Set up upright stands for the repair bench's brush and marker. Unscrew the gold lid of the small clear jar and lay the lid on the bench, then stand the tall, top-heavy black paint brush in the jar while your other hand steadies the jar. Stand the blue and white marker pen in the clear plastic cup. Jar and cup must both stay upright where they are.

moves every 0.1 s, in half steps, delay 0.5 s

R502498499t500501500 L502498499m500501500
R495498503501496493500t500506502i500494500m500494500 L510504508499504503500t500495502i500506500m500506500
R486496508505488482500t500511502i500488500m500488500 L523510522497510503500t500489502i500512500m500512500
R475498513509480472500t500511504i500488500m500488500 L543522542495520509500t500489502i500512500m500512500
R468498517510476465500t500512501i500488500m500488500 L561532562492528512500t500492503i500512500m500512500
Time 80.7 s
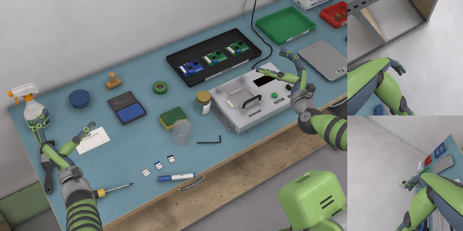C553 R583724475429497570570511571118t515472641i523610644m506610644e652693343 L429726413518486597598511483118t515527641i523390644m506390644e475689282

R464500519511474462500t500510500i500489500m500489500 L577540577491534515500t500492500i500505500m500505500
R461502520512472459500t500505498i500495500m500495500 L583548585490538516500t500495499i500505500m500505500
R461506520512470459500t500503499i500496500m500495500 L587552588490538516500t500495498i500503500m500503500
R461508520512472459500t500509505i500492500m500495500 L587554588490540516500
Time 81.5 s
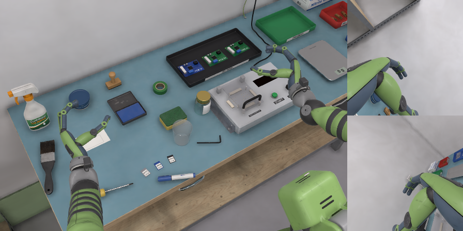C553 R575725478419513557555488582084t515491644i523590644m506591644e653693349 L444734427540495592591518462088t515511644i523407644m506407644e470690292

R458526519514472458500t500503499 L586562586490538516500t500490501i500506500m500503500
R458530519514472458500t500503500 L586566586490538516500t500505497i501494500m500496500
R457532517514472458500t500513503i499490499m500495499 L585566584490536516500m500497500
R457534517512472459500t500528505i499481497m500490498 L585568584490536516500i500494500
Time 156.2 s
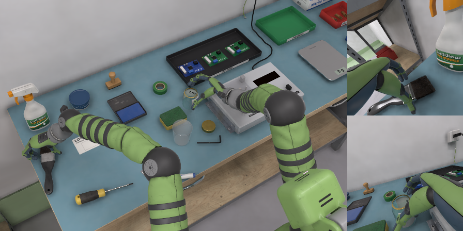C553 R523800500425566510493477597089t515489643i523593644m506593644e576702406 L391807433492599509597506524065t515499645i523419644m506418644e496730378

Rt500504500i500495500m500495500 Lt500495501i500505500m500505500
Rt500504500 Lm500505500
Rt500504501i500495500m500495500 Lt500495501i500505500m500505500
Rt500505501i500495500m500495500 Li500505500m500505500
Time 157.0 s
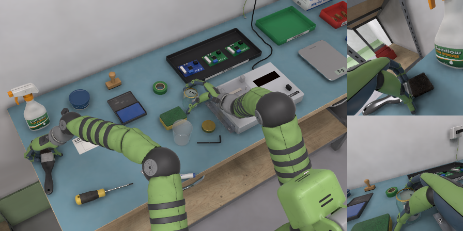C553 R520804499425566510493477597081t515492643i523589644m506589644e572705407 L391810434492599509597506523063t515499645i523422644m506421644e496731378

Rt500516504i499491499m500495499 Lt500490502i499505499m500503499
Rt501528504i499485497m500491498 Lt501479503i499511497m500506498
Rt501528504i499482497m500490498 Lt501469503i498516495m500509497
Ri498480496m500487497
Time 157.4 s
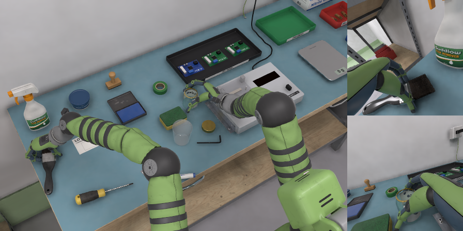C553 R520804499425566510493477597072t515497644i523583644m506584644e572705407 L391810434492599509597506523055t515497645i523428644m506427644e496731378

Rt501522502m500486497 Lt501470502i498517495m500510497
Ri498479496
Lt502471502
hold
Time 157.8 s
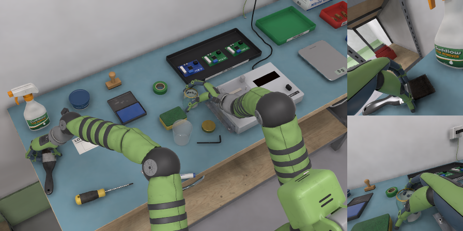C553 R520804499425566510493477597066t515502646i523582644m506584644e572705407 L391810434492599509597506523052t515496646i523430644m506429643e496731378

hold
R505492496500502500500e497498495 L498486496
R511486491500504500500e500492487 L498468496
R520486482500508500500 L498452496
R529488476500512500500 L501444497
R533494472500516500500 L501444497
R537496470500516500500 L501450497
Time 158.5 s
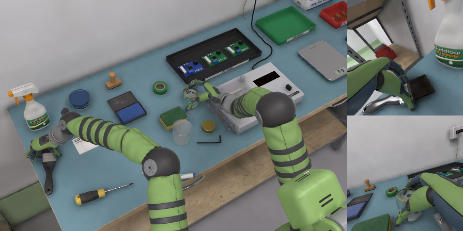C553 R520804499425566510493477597063t515506647i523582644m506585644e572705407 L391810434492599509597505523049t514494646i522430643m506429643e496731378

R534498469500516500500 L501462497
R533502472500514500500
R523506478500510500500e487498486
R515510489t501519501
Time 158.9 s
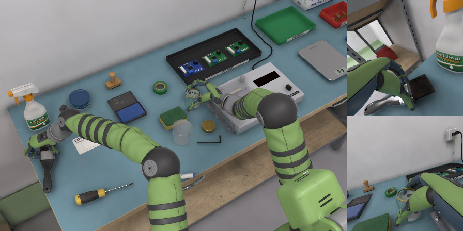C553 R522803497426566513497477597063t515506647i523582644m506585644e572703404 L391804434492599509597506524049t514494646i522430643m506429643e496729377

R506510495
hold
hold
hold
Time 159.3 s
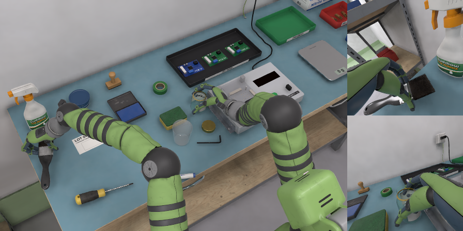C553 R528803493427566519505477597063t515506647i523582644m506585644e573700400 L391798433492599509597506523049t514494646i522430643m506429643e496726375

L520488506506502499500
L542476514512506497500
L571458525522512494500t503472502m499509498
L594446532527516492500
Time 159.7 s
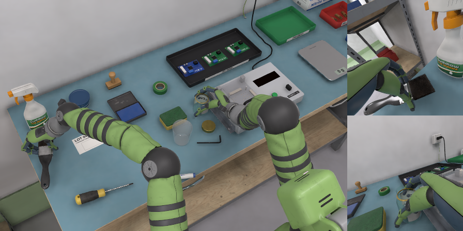C553 R530804492427566521508477597064t515504647i523582644m506584644e571700399 L391798433492599509597506523049t514494646i522430643m506429643e496726375

L610440538533518491500
L618438541535518490500
Rt502520502i498481497m499487498 L619440542537518490500
L619440544537518490500
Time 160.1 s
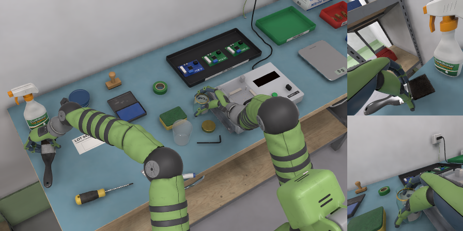C553 R530804492428566521508477597064t515504647i524582644m506584644e571700399 L395796435493599513597504522049t514494646i522430643m506429643e498725374

L621442543536520488500
L621444543536520488500
L624446544537520490500
L622446545537520490500
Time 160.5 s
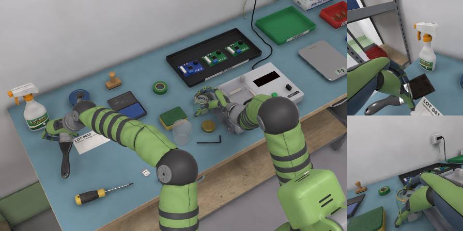C553 R530804492428566521508477597064t515504647i524582644m506584644e571700399 L412787443499595531599497512049t515494646i522430643m505429644e506713365

L625448546537520490500
L622450545539520489500
L625454546539520489500
L625456546539520489500t502473501
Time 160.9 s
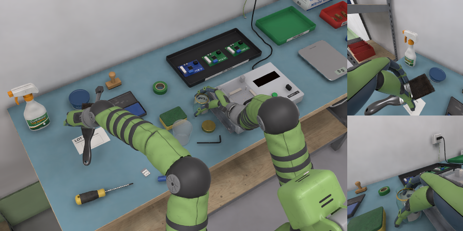C553 R530804492428566521508477597063t515504647i524582644m506584644e571700400 L432777451509587549599490500049t515494646i522430643m505429644e513703354

L625458548539520489500
L625460548539520489500
L625462548539520489500
L626464550539520489500
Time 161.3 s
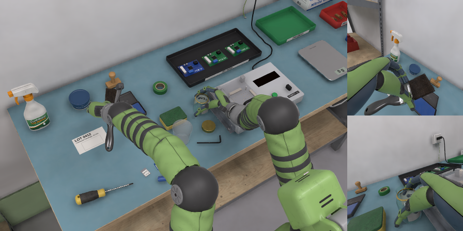C553 R530804492428566521508477597063t515504647i524582644m506584644e571700400 L452769460519574565598486487049t515494646i522430643m505429644e515696344

L626466550539522489500
L627468552539522489500
L627468552541522488500
L629470551541522488500e467522539
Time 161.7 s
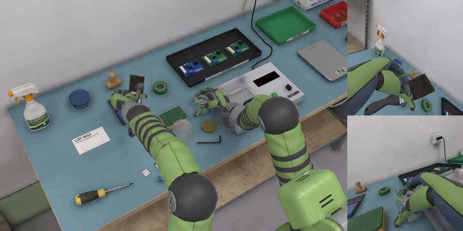C553 R530804492428566521508477597063t515504647i524582644m506584644e571700400 L473762469531557576595485473049t515493646i522430643m505429644e514693337

L628472553541520488500
Rt501518501 L630476553541522488500
L628480553541520488500
L620484551539520489500
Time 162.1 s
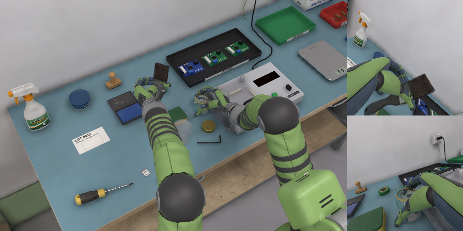C553 R530804492428566521508477597063t515504647i524582644m506584644e571700400 L494756479543538582590487459049t515493646i522430643m505429644e507692337

L603486543533518489500
L579488532525514493500t501474502i499517496m500510497
L549492520515508495500
hold
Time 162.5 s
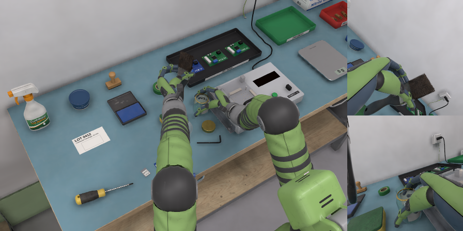C553 R530804492428566521508477597064t515504647i524582644m506584644e571700399 L515750488554517582584492446049t515493646i522430643m505429644e504696343

hold
hold
hold
L501516497499500498500
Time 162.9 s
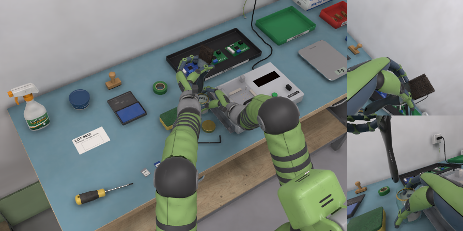C553 R530804492428566521508477597065t515503646i524582644m506584644e571700399 L531747495562500579579498438049t514493646i523430644m505428644e505703353

L501536497494500496500e505510515
L503558501e508518523
L503570503494500501500e511524528
L506574504493500503500t503474502e512528530
L505574506490500507500e513526529
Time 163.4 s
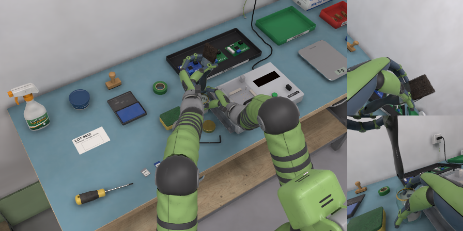C553 R530804492428566521508477597065t515503646i524582644m506584645e571700399 L533747496562498578578499437049t514493646i523430644m506428644e506704355

L508570507485500511500
L509564509481500515500
L508554507481500515500
L507544506484500514500
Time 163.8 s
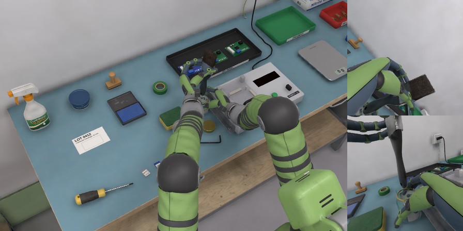C553 R530804492428566521508477597065t515503646i524582644m506584645e571700400 L534755496563500578578496437049t514493646i523430644m506428644e507706358

L505536502
L502528499
L499518498
hold
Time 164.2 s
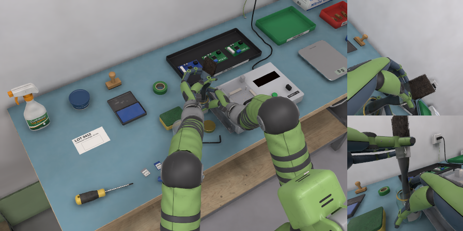C553 R530804492428566521508477597065t515503646i524582644m506584645e571700399 L535767498562508578578496438049t514493646i523430644m506428644e510710362

hold
hold
Lt502481503i499513497m500507498
Lt501494501i500504499m500503499
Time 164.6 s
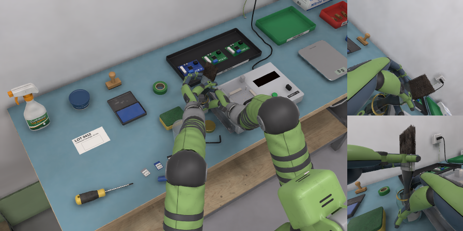C553 R530804492428566521508477597065t515503646i524582644m506584645e571700399 L536775499562517577578496438049t514493646i523430644m506428644e512711364

Lt500501500i500499500m500499500
hold
Lt500501500i500498500m500498500
Lt500502500i500498500m500498500
Lt500505499i500493500m500493500
Lt500510498i500487500m500488500
hold
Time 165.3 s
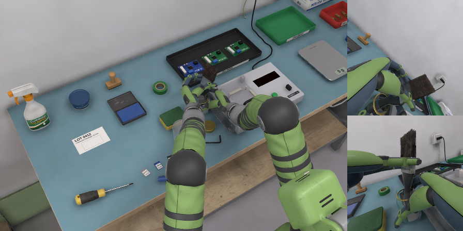C553 R530804492428566521508477597065t515503646i524582644m506584645e571700399 L535776499562517577578496438052t515495646i523429644m506428644e512712364

Lt500504499m500494499
hold
hold
L497496495
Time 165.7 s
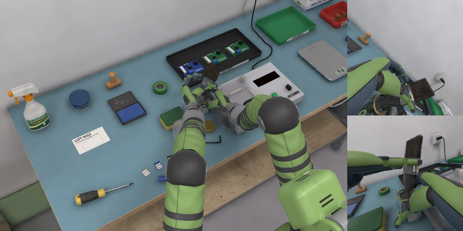C553 R530804492428566521508477597065t515503646i524582644m506584645e571700399 L535776499562518577578496438058t515498645i523425644m506424644e512712364

L486488480
L473478464
L456464443
L445456428499502503500t500497500i500503499m500503500e456448439
L445460418495504509500t500492501i500508499m500508500
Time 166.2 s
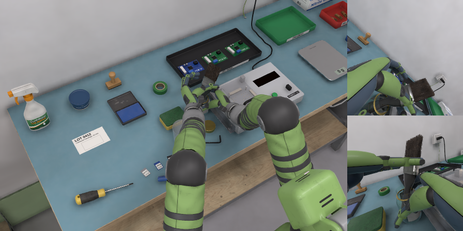C553 R530804492428566521508477597065t515503646i524582644m506584645e571700399 L535776499562518577578496438075t515504644i523414644m506414644e512712364

Rm500488498 L452470414490508518500t500488502i500512500m500512500
L467486418486512526500t500489501i500512500m500512500
Rt500514502i499486498m500491499 L481498425481516535500t500496501i500502500m500501500
Rt500505501i500495500m500497500 L490508430478518539500t500487502i499507499m500503499
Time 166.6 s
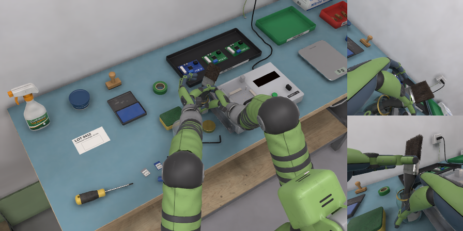C553 R530804492428566521508477597065t515503646i524582644m506584645e571700399 L532774495561518577579496438075t515504644i523414644m506414644e509708361

Rt500499500i500501500m499500500 L496512434479520540500t500498500i500501500m500501500
Rt500498500m500501500 L499514435479520540500t500489501i499508499m500506499
Rt500499500i499501500m500502500 L499514435479520540500t500505499i500499501m500502501
Rt500499500i500502500 L499512435477518541500
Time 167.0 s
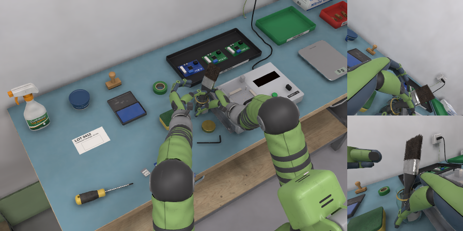C553 R530804492428566521508477597065t515503646i524582644m506584645e571700399 L524769482562525574577499436052t515492646i523426644m506425644e502700349

Rt500494498i500506499m500505499 L499514435477518541500
Rt500487497i500511499m500510499 L501512436477518541500
Rt500485499i499511499m500511499 L501514436477518541500
Rt500493499m500506499 L501514436479518540500
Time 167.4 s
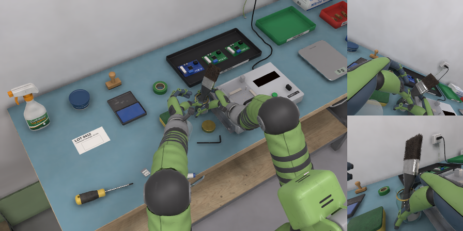C553 R530804492428566521508477597069t515500646i524584645m506586645e571700399 L523772470561547563569507428041t515485647i523430643m506428643e500694340

Rt500495498 L501516436479520540500
Rt500498498 L503516435479520540500
Rt500499501i500497500m500497500 L503518435478518543500
Rt500502498 L503518435478518543500
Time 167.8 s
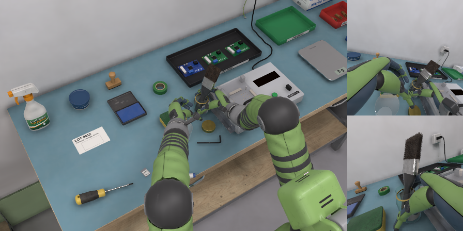C553 R530805492428566521508477597082t515494644i524590644m506592644e571700400 L523776459554567550559512420045t515489646i523429644m506429644e502690332

Rt500506502i500496500m500498500 L504516437477518541500
Rt500501500i500499500m500499500 L504518437477518541500
Rt500504503i500496501m500498500 L504518437477518541500
Rt500500498i500501500m500499500 L505520434477518541500
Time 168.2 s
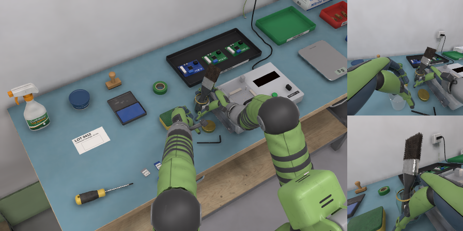C553 R530804492428566521508477597097t515485645i523597643m506598643e571700400 L522779449542583536547514413045t515489646i523429644m506429644e506688325

Rt500500498 L505520434479518540500
L505520434479518540500e535498475
Rt500500498 L504522437479518540500
L504518441480516538500
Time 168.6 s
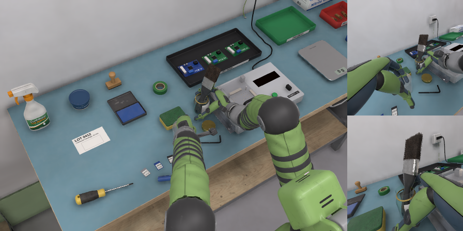C553 R530804492428566521508477597090t515489646i523594643m506595644e571700400 L522783438524595522535512407045t515489646i523429644m506429644e512686319

L503516448483514534500
L501510464488510523500
L502506479
hold
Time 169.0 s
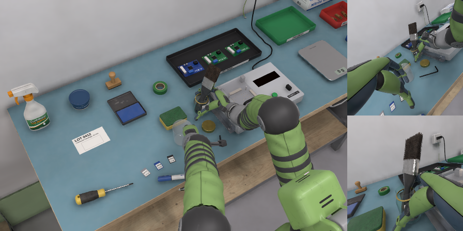C553 R530804492428566521508477597091t515488644i523594644m506594644e571700400 L522787427503600508523507403045t515489646i523429644m506429644e519685315

hold
hold
R513486500 L497520495
R526474504 L494544492t500498500i500504500m500503500
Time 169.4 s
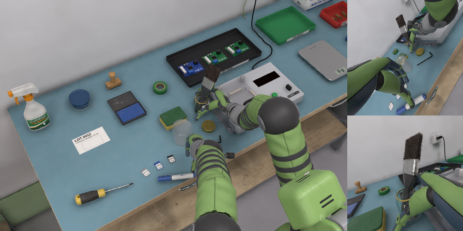C553 R530804492428566521508477597092t515487642i523595644m506594644e571700400 L521790418485599499514501401045t515489646i523429644m506429644e524685312

R538464507 L491568489i500502499m500501499
R543458507 L489578490t500493501i500505499m500503499
R545452508 L490574492t499500500i500501500m500501500
R548444509e567470483 L491564495t500496501i500504500m500502500
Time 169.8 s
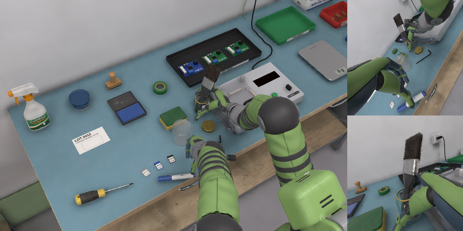C553 R530804492428566521508477597092t515487642i523595644m506594644e571700400 L521790417483598498513500401045t515489646i523429644m506429644e525685311

R553432509e581468474 L494550496t500501499i500499500
R559420508e597464467 L497538497
R568414504 L498524496
R578412497
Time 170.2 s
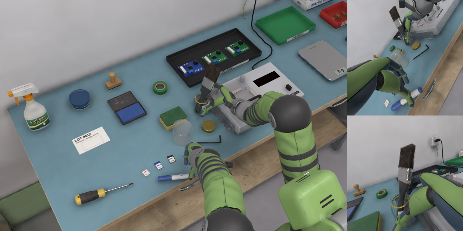C553 R536799494428566521508477597092t515487642i523595643m506594644e578697399 L520801416483598498513500401038t515485647i523433643m506431643e530687315

R586418487 Lt500501500
R589428479
R581442476
R565458479
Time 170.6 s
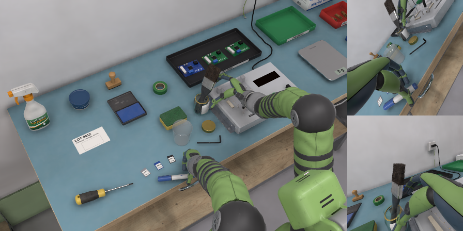C553 R544789495428566521508477597092t515487642i523595643m506594644e590692395 L519809416483598498513500401037t515485646i523433643m506433643e536690320

R542474485500500500500
hold
Li501500501
Lt500498500i501501500m500502500
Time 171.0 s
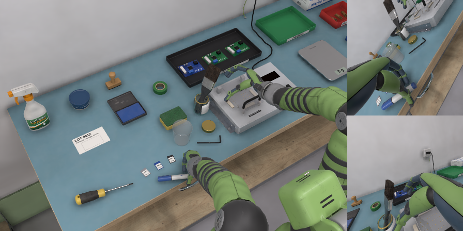C553 R558776494428566521508477597092t515487642i523595643m506594644e615688388 L519810416483598498513500401038t515486646i523433643m506433643e538691321

Lt500495500i500504500m500504500
Lt500495500i500505500m500504500
Lt500495500i500505500m500504500
Lt500495500i500505500m500504500
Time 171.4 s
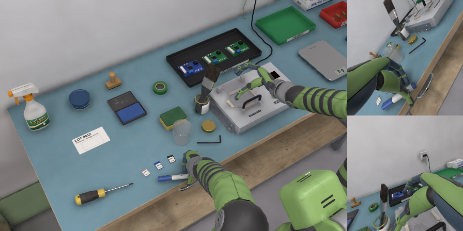C553 R565772492428566521508477597092t515487642i523595643m506594644e636690384 L519810416483599498513500401038t515486646i523433643m506433643e538691321

Lt500495500i500505500m500504500
Lt500495500i500505500m500504500
Lt500495500i500505500m500504500
Lt500495499i500505500m500504500
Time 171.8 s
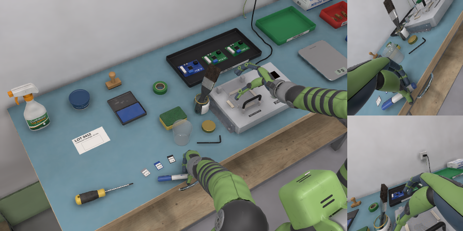C553 R565772492428566521508477597092t515487642i523595643m506594644e637690384 L519810416483599498513500401029t515481647i523437644m506437643e538691321

Lt500501500i499500500m500504500
Lt500498500i499502499m501500500
Lt500493500i499505498m500502499
Lt501486500i499508497m500502498
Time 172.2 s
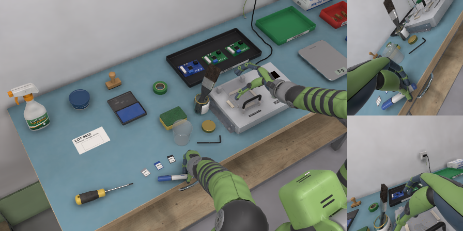C553 R565772492428566521508477597092t515487642i523595643m506594644e637690384 L519810416483599498513500401018t515475647i523442644m506442643e538691321

Lt501484500i499509497m500504498
Li499510496
Lm500505498
hold
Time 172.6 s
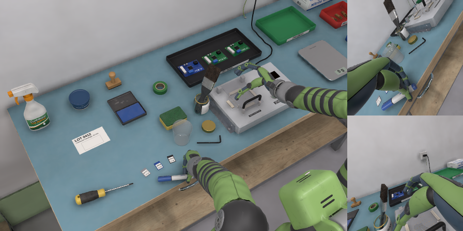C553 R565772492428566521508477597092t515487642i523595643m506594644e637690384 L519810416483599498513500401016t515475646i523444644m506444644e538691321

hold
L499476498
L499448498
L497414503502498495500
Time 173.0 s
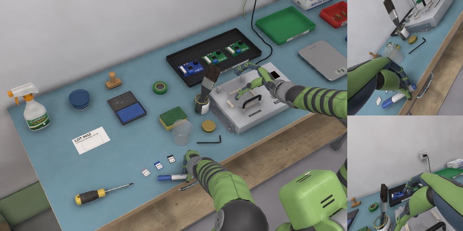C553 R565772492428566521508477597092t515487642i523595643m506594644e637690384 L519810416483598498513500401013t514472647i524444644m507443643e538691321

L497394508504496489500
L493394519511492480500
L491406528516488468500
L488422536520484462500
